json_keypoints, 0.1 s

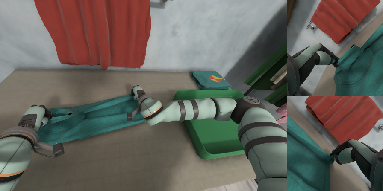R 654 -170 757, 55 0 -84, 84 -1 55, 0, tips 13 43 101, 19 46 105, 5 48 106. L 578 151 797, 54 0 -84, -84 0 -54, 0, tips 11 -50 100, 18 -36 103, 4 -33 101. Base. Head -21 24. Camera 280 -32 1160, 63 -32 -70, -32 -94 13
{"right": {"points": [588.0, -169.6, 856.9, 645.3, -169.7, 751.0, 662.1, -169.8, 762.0], "thumb": [12.8, 43.4, 100.8], "index": [19.2, 45.8, 105.1], "middle": [4.6, 48.2, 106.4]}, "left": {"points": [512.4, 151.6, 897.5, 569.2, 151.5, 791.3, 586.0, 151.4, 802.2], "thumb": [10.6, -50.3, 100.5], "index": [17.6, -35.7, 102.9], "middle": [4.1, -33.1, 100.9]}, "base": [0.0, 0.0, 0.000], "head": [-0.359, 0.422]}

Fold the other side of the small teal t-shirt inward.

{"right": {"points": [588.1, -169.9, 856.7, 645.5, -170.1, 750.8, 662.2, -170.1, 761.7], "thumb": [18.2, 68.8, 83.5], "index": [15.6, 22.0, 91.2], "middle": [4.1, 32.0, 97.5]}, "left": {"points": [512.6, 151.8, 897.7, 569.2, 151.5, 791.5, 586.0, 151.4, 802.3], "thumb": [18.5, -77.0, 81.2], "index": [14.0, -14.4, 88.4], "middle": [4.6, -27.7, 97.8]}, "base": [0.3, 0.1, 0.000]}
